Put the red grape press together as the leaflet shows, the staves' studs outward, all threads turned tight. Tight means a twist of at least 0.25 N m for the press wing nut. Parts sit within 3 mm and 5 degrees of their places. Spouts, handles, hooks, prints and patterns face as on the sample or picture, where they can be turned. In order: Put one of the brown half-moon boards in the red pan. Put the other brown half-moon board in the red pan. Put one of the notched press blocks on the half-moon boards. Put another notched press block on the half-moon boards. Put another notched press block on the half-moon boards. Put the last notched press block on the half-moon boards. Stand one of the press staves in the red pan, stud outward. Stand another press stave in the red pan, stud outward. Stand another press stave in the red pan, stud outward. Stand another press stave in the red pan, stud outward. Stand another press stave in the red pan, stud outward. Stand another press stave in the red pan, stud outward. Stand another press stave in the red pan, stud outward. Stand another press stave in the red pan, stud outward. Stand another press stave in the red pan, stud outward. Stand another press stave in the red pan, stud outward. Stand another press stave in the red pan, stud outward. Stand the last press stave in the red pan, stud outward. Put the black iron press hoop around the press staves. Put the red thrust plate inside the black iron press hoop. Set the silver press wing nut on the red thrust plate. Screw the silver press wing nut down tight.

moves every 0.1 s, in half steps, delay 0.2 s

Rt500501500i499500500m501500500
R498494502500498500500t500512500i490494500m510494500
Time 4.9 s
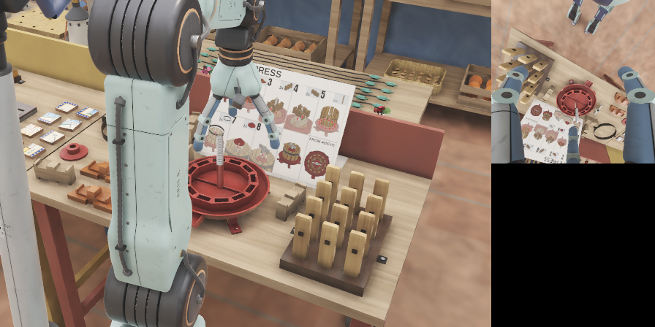C535 R497638473501600501410500544142t500418647i571541647m429541647e473557391

R493482505500496500500
R478494516498490500500t500511499i491495499m509495499
R458520529498480500500t500507499i491495499m509495499
R442544542496472503500t500506500i490495500m510495500
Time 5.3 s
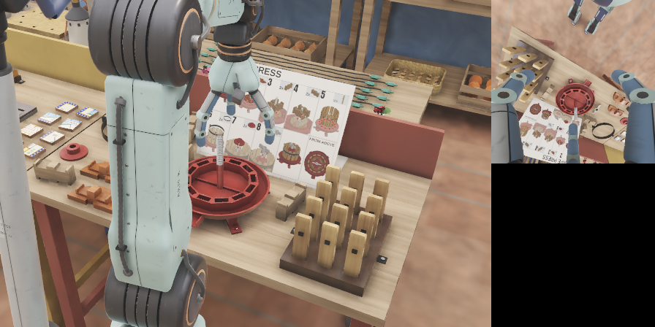C535 R496636474501600501409500542126t500429647i561535647m439535647e473557391

R437552547497470505500t500505500i490494500m510494500
R433554550497468505500t500506500i489494500m511494500
R431554548497466505500t500507500i490494500m510494500
R431556550499466504500t500508500i490494500m510494500
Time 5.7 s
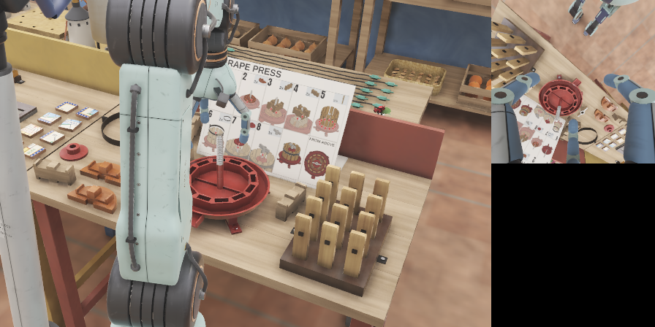C535 R483646484499600497402500522105t500436647i551530647m449530647e475558400

R431556550499468504500t500508500i490494500m510494500
R431556550497468505500t500508500i490494500m510494500
R433554550499466504500t500509500i490494500m510494500
R431556550499466506500t500509500i490494500m510494500
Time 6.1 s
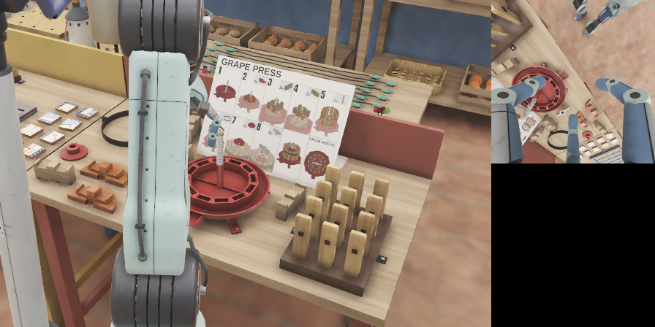C535 R468658494498600494400498497081t500446646i539523647m461523647e474562415

R431556548499468506500t500512500i490494500m510494500
R431556550499468506500t500512500i494497500m506497500
R433554550499466506500t500512500i496497500m504497500
R433554550499466506500t500512500i497498500m503498500
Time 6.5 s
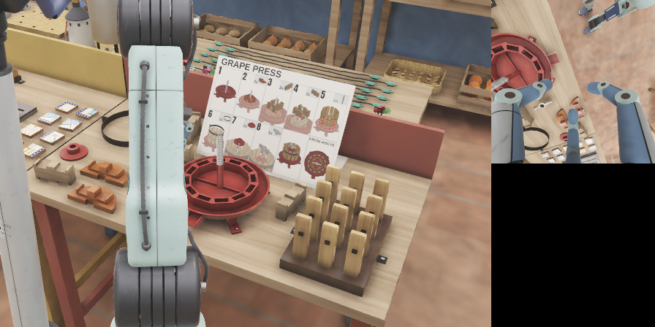C535 R453670505496600491404494472055t500458647i528516647m472516647e469568431

R433554550499468506500t500503499i494497498m506497498
R431556550499468506500t500512496i481489492m519489492
R429556550499468506500t500504499i495497498m505497498
R429556550499466508500t500513497i488493495m512493495
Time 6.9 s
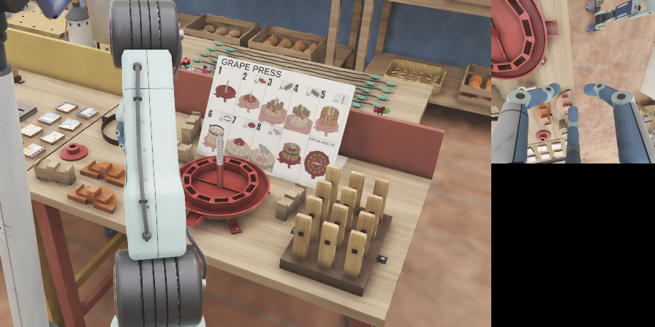C535 R438682516495599488415490449040t500469646i523513646m477513646e462579446

R431556550499466508500t500498502i510506504m490506504
R432556552499468508500t500497502i509505504m491505504
R431556550499468508500
R431556550499468508500
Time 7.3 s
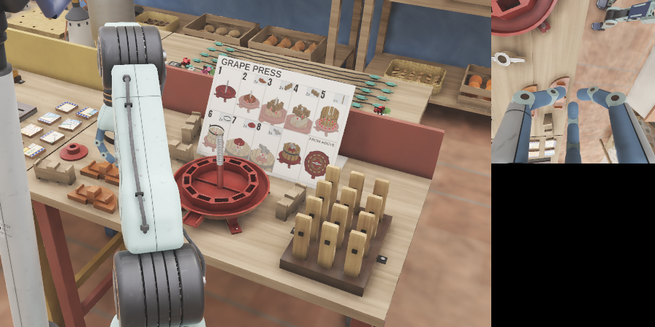C535 R423695526493599485431485429024t500477645i516509644m484509644e453595459

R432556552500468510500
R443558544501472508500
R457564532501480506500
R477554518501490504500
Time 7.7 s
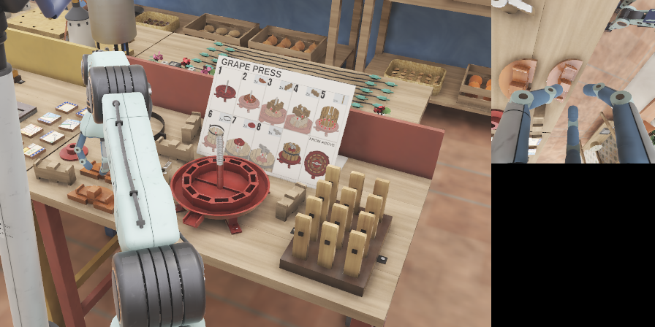C535 R408707537492598482451480415038t500473646i523513647m477513647e444617469

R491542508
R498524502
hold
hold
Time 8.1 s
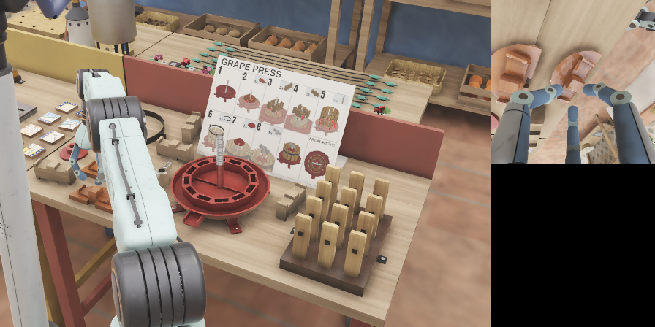C535 R403718540491598481457479412038t500473646i523513647m477513647e439635473

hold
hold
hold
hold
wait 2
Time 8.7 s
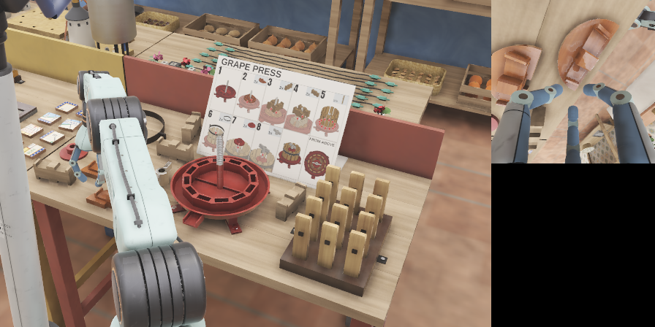C535 R404718540491598482457480412038t500473646i523513647m477513647e439635473

hold
R510486496
R525472494
R556476484
R577494477
R558516482
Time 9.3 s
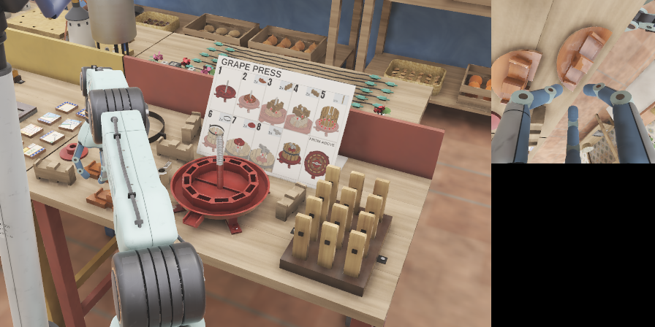C535 R410714539491598482457480412038t500473646i523513647m477513647e443626472

R525530494
R506526499500502498500
hold
R500500500502500500500
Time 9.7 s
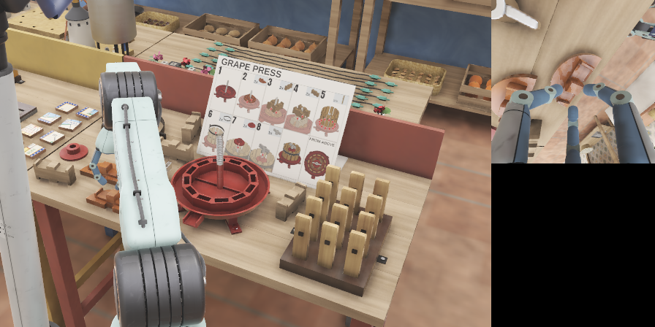C535 R418718536491598482457479412038t500473646i523513647m477513647e447621472

hold
hold
R498516498
R496530499
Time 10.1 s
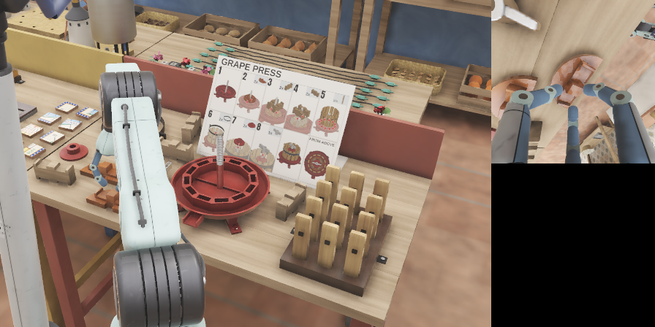C535 R418718537491598483457480412038t500473646i523513647m477513647e447621472

R498536498
R500530500
R500520500
hold
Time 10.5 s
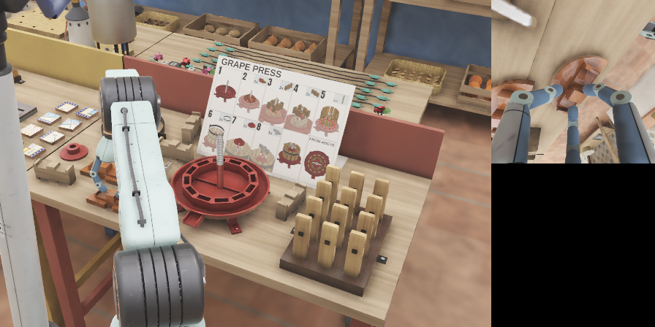C535 R417724536491598482457480412038t500473646i523513647m477513647e447624472

R500500500
hold
Rt500505500i496498500m504498500
hold
Ri495498500m505498500
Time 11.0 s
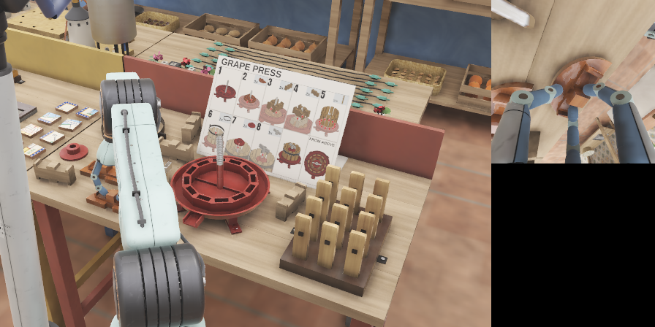C535 R417726536491598483457480412038t500473646i523513647m477513647e447626473

Rt500505500i498499500m505497500
Rt500505500i500500499m502499500
Ri500500499m500500499
Rt500505500
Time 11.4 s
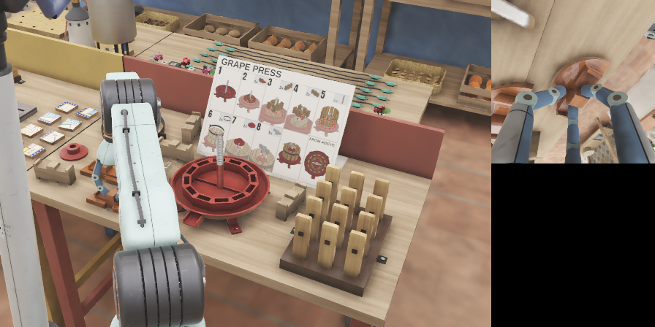C535 R417726536491598483457480412028t500479646i520511647m481511647e447626473

Rt500505500
Rt500505500i500501500
Rt500505500
Rt500505500
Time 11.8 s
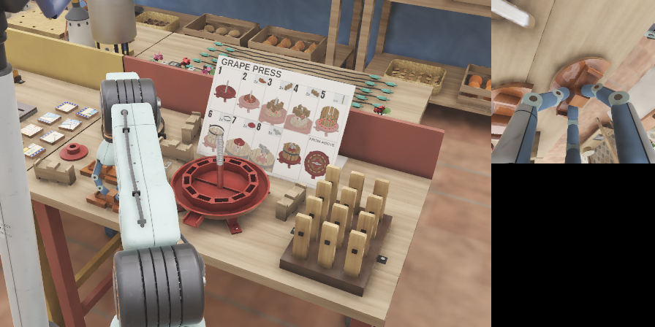C535 R417726536491598483457480412025t500486647i521512646m480511646e447626473

Rt500501499i498499499m502499499
Rt500505497i491495497m508495497
Rt500509494i485491493m514492493
R500496500t500511494i484491492m516492492
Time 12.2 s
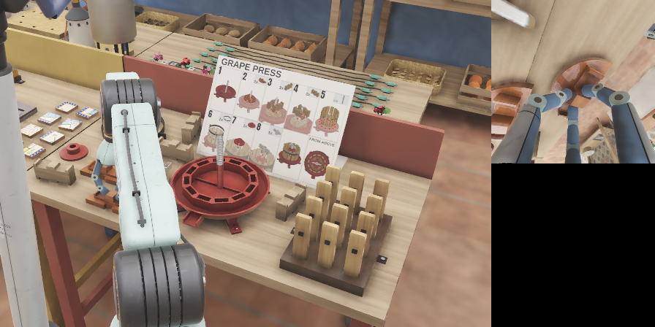C535 R417726536491598483456480412022t500489646i521512646m481511646e447626473

R502478500m515493493
R506458497500508498500t500509495i486493493
R526452485503538491500
R550458473504570485500
R561460465503586483500
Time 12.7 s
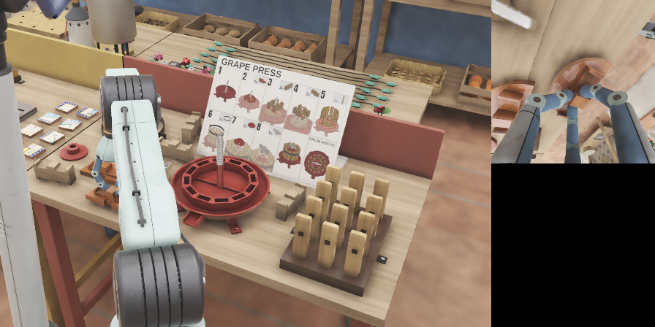C535 R418722536491598483454481413018t500491645i519510645m482509645e447622472

R561464465503588483500
R561464467504588485500
R561466467506588487500
R561466467506590489500
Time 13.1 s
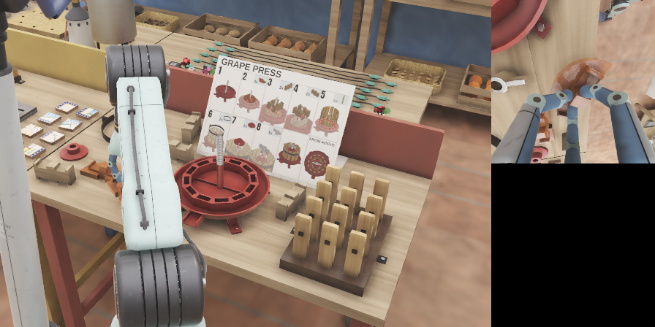C535 R431712529495599491408492461018t500491645i519510645m482509645e455600463

R563466467507592491500
R562466469509592492500
R560470474509590492500
R561472478510588496500
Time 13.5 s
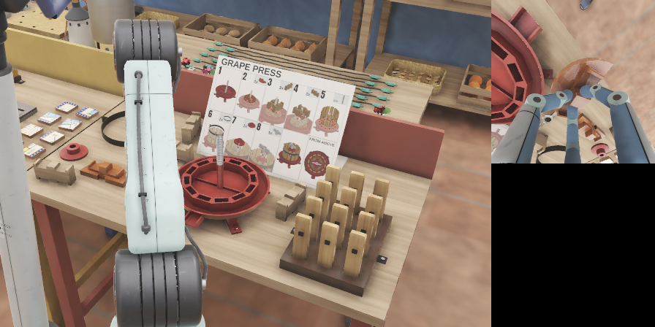C535 R443706523498600499402498519018t500491645i519510645m482509645e461590456

R562474481510588498500
R563478487512590500500
R564484497512592502500
R565494511513592504500
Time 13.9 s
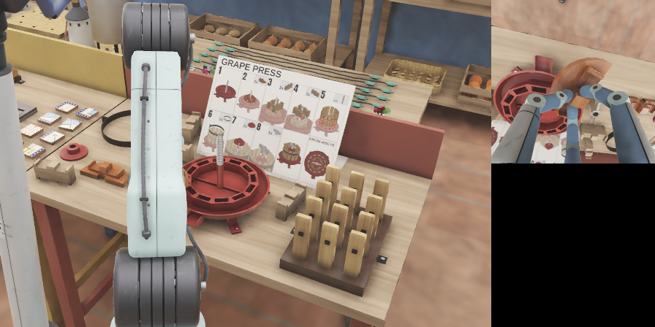C535 R457700518502600507434496575018t500491645i519510645m482509645e467581448

R565504527515590506500
R567516548515586506500
R565526560515584508500
R544534547513558506500
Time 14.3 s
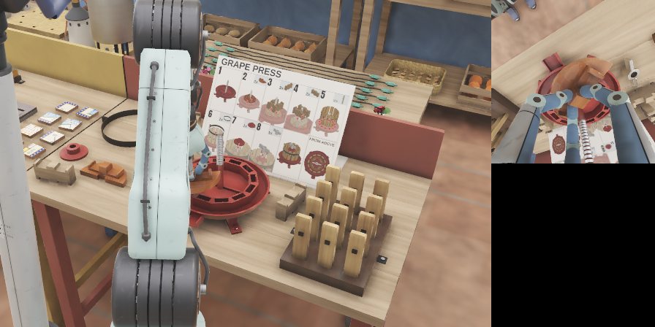C535 R471698520506599515496486599018t500491645i519510645m482509645e472579445

R525534526509532503500
R510522510504514501500
Rt500508496i485493493m515494493
hold
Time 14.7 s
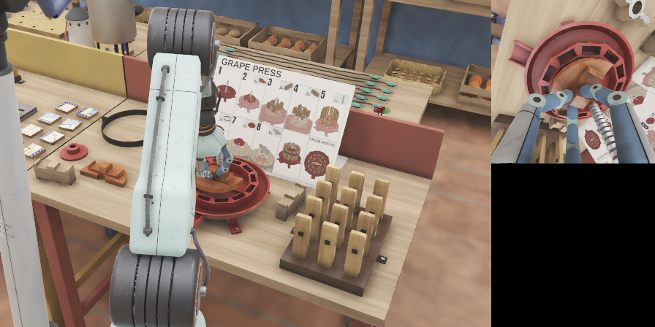C535 R481705530509598520541479589018t500491645i519510645m482509645e475585452

hold
hold
hold
hold
R500502502498500500500
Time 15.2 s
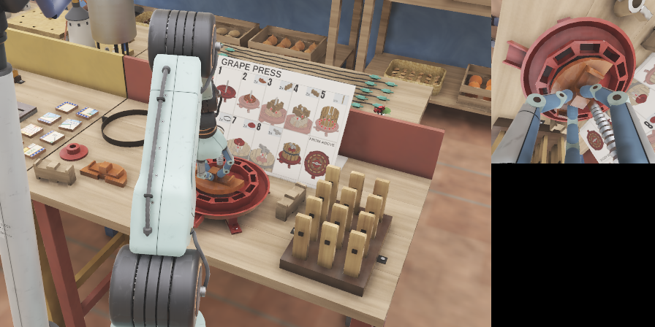C535 R482706530509598520542478588018t500491645i519510645m482509645e476586453

R502506502498500502500
R502516502
R502524500
R500526498
R500524498
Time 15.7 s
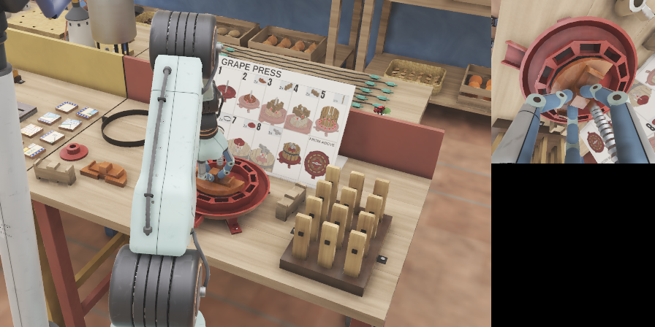C535 R482707531508598519542479588018t500491645i519510645m482509645e476587454

R500522498
R500518500
R500508500
hold
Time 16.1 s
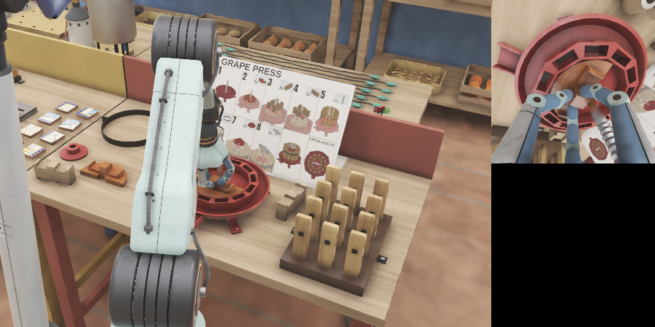C535 R482713530508598519542479588018t500491645i519510645m482509645e476590456

hold
R500502500t500504498i492497497m508497497
Rt500501500i499500500m501500500
Rt500498500i502501500m498501500
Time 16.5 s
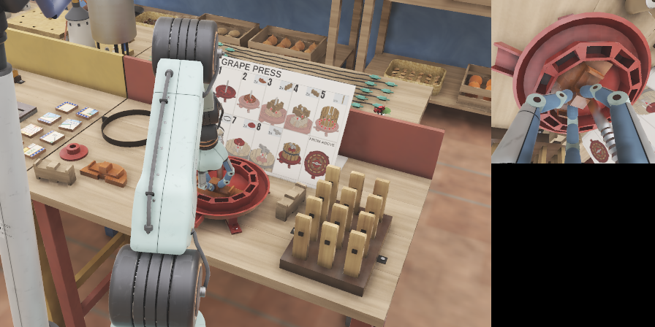C535 R482714530508598519542479588018t500491645i519510645m482509645e476590457

R500496500498500500500t500496500i503502500m497502500
R500480500t500485500i507504500m493505500
R500458500t500485501i508505500m492506500
R500434500i504503501m496503501
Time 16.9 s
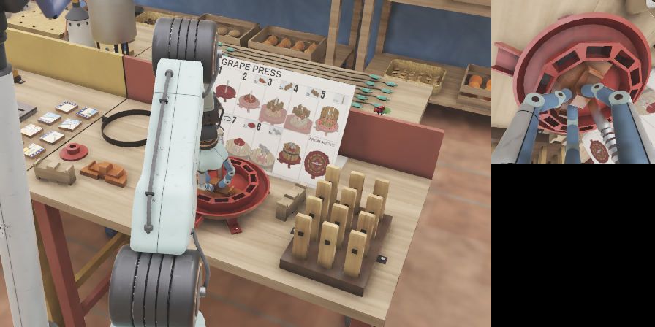C535 R482714530508598519542480588024t500488645i521512646m480511646e476591457

R500414500t500495501i499500501m501500501
R500396500i496498500
R498382500
R498378500i498499500
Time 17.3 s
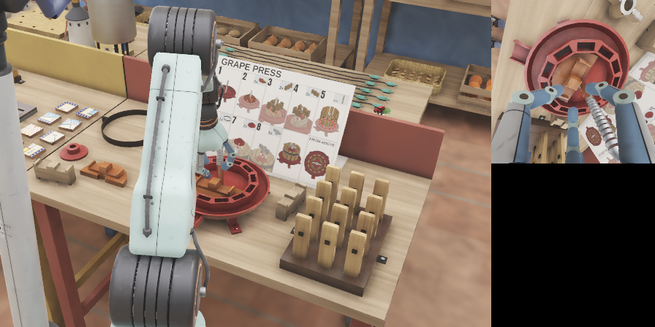C535 R482698531508598519542480588041t500474646i526515647m475514647e476584451

R500388500
R500440500
R500490500
hold
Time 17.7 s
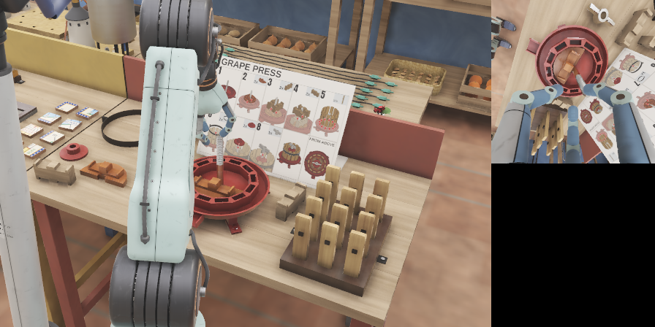C535 R482673531508598519542479588038t500474647i523513647m477513647e475575440

hold
R500502500
hold
hold
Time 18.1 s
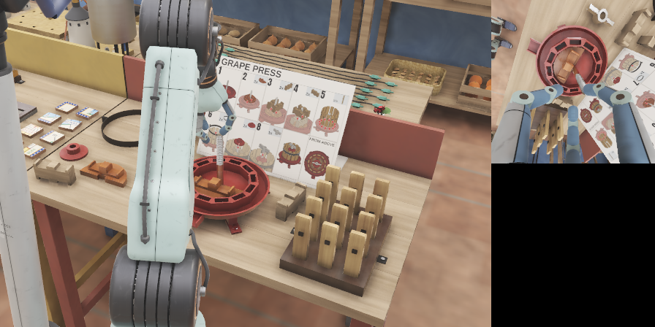C535 R482674531508598519542480588038t500474647i523513647m477513647e475575440

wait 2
B501503500
B502507500
B502510500
B503513500
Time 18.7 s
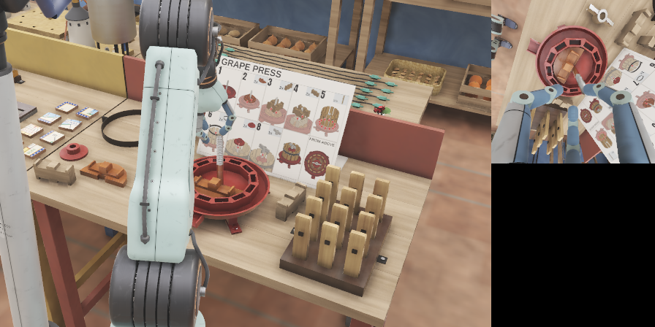C535 R482674531508598519542480588038t500474647i523513647m477513647e475575440

B504516500
B504519500
B505522500
B506525500
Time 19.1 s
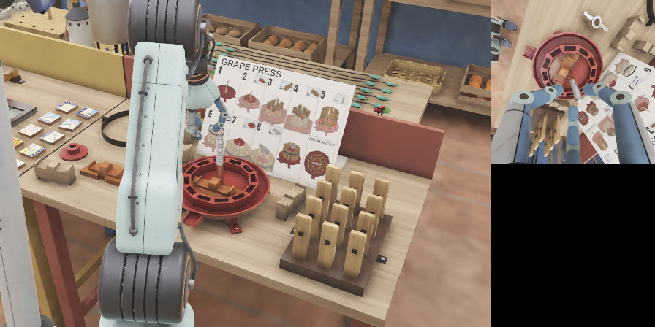C535 R477674535508598519542480588038t500474647i523513647m477513647e471575444

B507528500
B507530500
B507531499
B508533499
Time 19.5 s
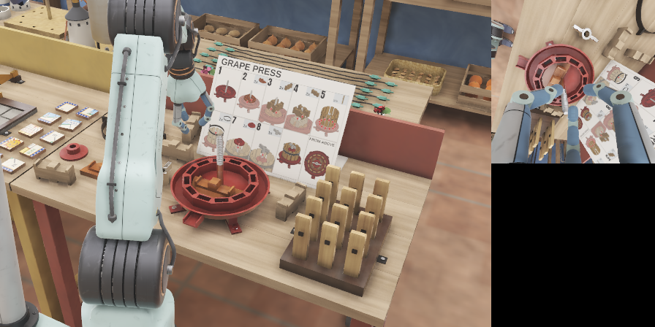C535 R467674542508598519542480588038t500474647i523513647m477513647e462575451

B508535500
B508536500
B509538500
B509539500
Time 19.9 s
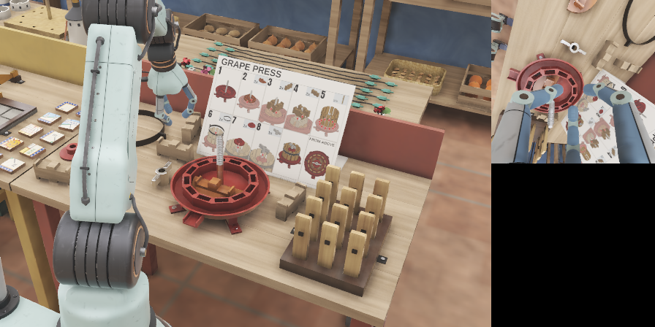C535 R456674552508598519542480588038t500474647i523513647m477513647e451575460

B509539500
B510540500
R500500500 B510539500
B509539499
